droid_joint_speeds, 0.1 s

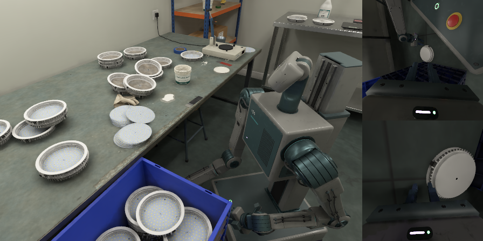R joints 6 -3 57 12 -54 31, 485 -164 48, 17 22 -96, 58 77 28, 26. L joints -36 0 137 37 -75 34, 287 120 390, 41 -58 -71, -41 58 -71, 26. Torso joints 331. Camera 607 657 1412, -15 -79 -59, -98 19 -1

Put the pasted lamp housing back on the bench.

[0.13, 0.00, -0.36, 0.04, 0.23, -0.05, 0.76, 0.00, 0.00, 0.00, 0.00, 0.00, 0.00, 0.76, 0.000]
